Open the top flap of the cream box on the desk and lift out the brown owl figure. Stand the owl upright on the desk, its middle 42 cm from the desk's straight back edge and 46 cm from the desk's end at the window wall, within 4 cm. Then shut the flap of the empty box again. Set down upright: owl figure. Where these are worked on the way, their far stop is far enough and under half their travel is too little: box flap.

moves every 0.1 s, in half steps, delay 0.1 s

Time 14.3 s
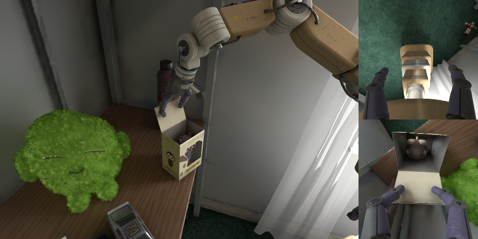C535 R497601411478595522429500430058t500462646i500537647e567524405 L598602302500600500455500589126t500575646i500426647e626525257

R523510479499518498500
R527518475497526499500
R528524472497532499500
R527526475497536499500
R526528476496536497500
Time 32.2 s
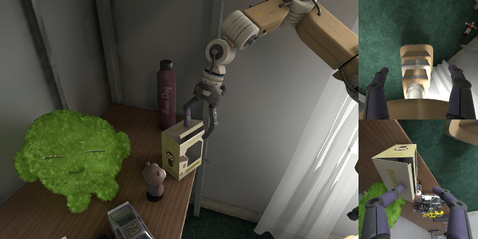C535 R515608393476595479565500424063t500460646i500539647e581526430 L598602302500600500455500589126t500575646i500426647e626525257

R507514496
R505510497
R504506498
R504504498
R504500500
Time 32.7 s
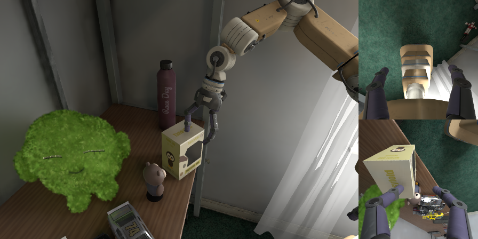C535 R515611392476595479565500424063t500460646i500539647e580527431 L598602302500600500455500589126t500575646i500426647e626525257

R504498500
hold
hold
R505474497t500498500i500502500
R509450495t500494500i500506500
R515432494503502496500t500483500i500518500
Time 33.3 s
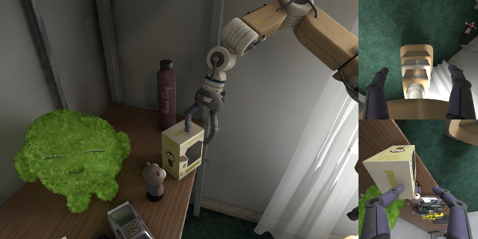C535 R516608392476595479565500424065t500459646i500540647e582525431 L597602302500600500455500589126t500575646i500426647e626525257

R522424495504506494500t500473500i500528500
R530418493506512490500t500476501i500527500
R540416495511516486500t500485500i500518499
R546416492511518483500t500494500
R545420491511518483500t500495499
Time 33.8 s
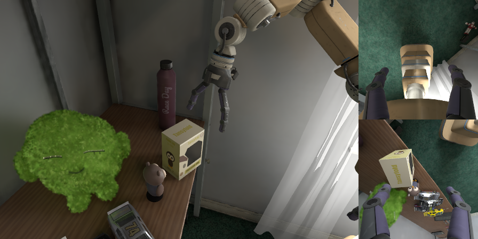C535 R523588391482597487558500419126t500428647i500573647e587512423 L598602302500600500455500589126t500575646i500426647e626525257

R539432493509516486500t500497499
R530448493506512490500
R517472498504506494500
hold
hold
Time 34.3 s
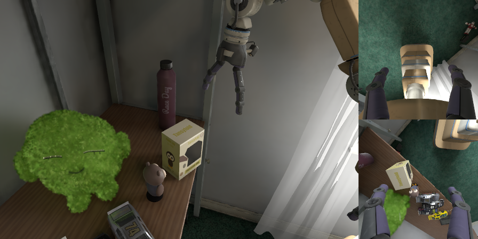C535 R530576390490599494549500413126t500425646i500574647e590505415 L598602302500600500455500589126t500575646i500426647e626525257

hold
R504496498
hold
hold
hold
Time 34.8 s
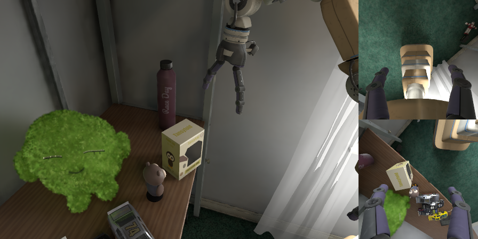C535 R530576390490599494549500413126t500425646i500574647e590505415 L598602302500600500455500589126t500575646i500426647e626525257

hold
hold
hold
hold
hold
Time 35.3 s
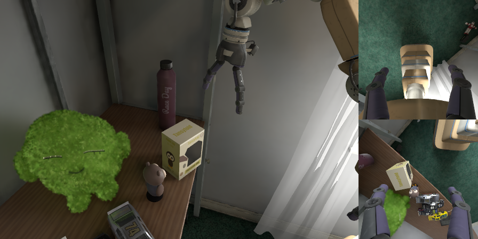C535 R530576390490599494549500413126t500425646i500574647e590505415 L598602302500600500455500589126t500575646i500426647e626525257

done
